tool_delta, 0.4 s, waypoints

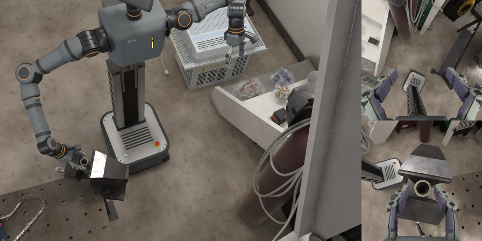R -323 1760 696, 54 84 5, 9 0 -100, 60. L 355 1311 1000, 15 91 -39, -60 -24 -77, 106. Camera 2009, 8 88 47, 100 -9 0

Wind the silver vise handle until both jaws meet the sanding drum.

R435469456506521488460 L500500500
